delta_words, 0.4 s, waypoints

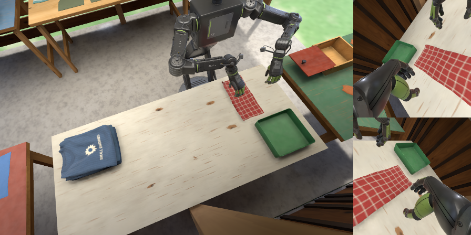R 336 960 653, -5 100 7, 70 8 -71, 59, tips 15 12 124, 21 86 126, 4 87 125, -13 86 122, -28 79 109. L 559 962 737, 0 100 9, 9 -9 99, 38, tips 15 -20 124, 21 -73 125, 4 -73 126, -12 -74 121, -28 -75 109. Base. Camera 1138, -4 90 43, 100 4 0

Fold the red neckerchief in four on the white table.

R right 13 down 29 away 7 tipnear 1 ccw 1 tipright 1 close 18t500507500i500489500m500490500r500489500l500497500 L left 25 down 27 near 2 tipnear 2 open 1t500500501i500500500m500500500r499500500l500500500 B500500500
